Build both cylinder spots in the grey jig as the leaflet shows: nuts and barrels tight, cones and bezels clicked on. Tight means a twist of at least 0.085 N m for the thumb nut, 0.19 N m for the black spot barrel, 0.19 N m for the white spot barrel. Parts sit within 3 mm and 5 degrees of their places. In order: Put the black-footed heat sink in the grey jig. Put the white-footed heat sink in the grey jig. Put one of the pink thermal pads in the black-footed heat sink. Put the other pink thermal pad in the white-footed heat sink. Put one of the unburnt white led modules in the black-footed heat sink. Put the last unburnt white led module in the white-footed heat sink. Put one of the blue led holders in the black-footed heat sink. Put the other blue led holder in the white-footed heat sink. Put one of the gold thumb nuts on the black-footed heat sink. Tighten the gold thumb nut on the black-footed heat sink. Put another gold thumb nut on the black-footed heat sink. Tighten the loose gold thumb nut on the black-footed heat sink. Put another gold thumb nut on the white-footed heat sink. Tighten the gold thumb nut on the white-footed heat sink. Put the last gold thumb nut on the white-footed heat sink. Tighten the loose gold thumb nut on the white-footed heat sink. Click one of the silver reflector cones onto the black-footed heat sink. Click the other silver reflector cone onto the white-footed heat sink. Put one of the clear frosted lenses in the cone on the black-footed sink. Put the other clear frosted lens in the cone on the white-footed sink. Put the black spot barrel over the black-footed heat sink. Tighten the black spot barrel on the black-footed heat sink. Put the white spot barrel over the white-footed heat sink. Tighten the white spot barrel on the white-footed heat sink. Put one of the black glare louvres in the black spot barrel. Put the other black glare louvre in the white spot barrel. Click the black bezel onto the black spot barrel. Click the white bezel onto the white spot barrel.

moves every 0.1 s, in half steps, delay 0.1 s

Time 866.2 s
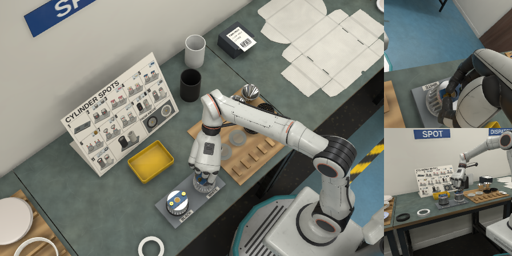C563 R534870390499600499484499401000t524551654i526581656m509563592r485560582l469558574e617783368

R505498503499588502500
R505498503501588503500
R505498503503588504500
R506498501503586504500
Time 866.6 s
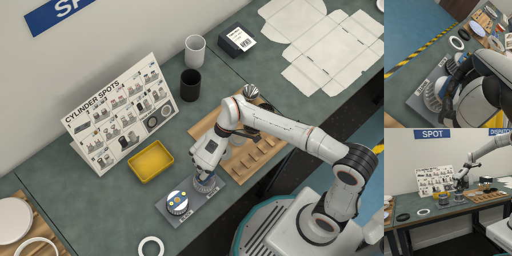C563 R534870391501600498431499428000t524551654i526580655m509563592r485560582l469558574e632779359

R506498501503574504500
R504498500503562504500
R504498500503558504500
R504498500503552504500
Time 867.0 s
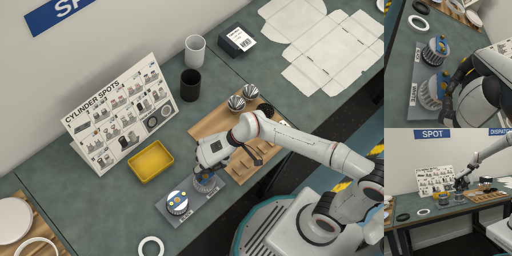C563 R534870391500600498403500477000t524551654i526580656m509563592r485560582l469558574e647778348

R503500499501546503500
R503500499502542501500
R504498500502542501500
R503498499502542501500t502503499i500497499
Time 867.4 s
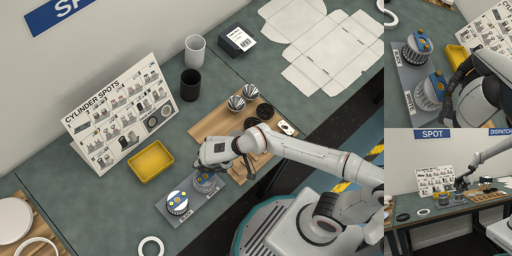C563 R535871391500600498401500514000t524551654i526580656m509563592r485560582l469558574e655779344

R503500499502540501500
R503498499502538501500
R503500499503538499500
R501500498501540498500
